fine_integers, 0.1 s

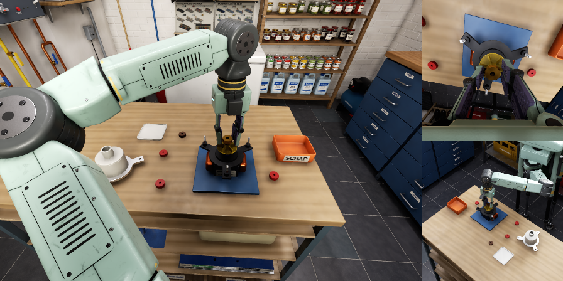R 634 -147 135, 0 0 -100, -5 -100 0, 34. Base. Camera 239 -17 474, 75 -16 -65, -21 -98 0
63425,-14724,13547,-31386,720,-59,3386,0,0,0

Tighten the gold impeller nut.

63425,-14724,13547,-30527,-7293,-49,3390,3,-2,0
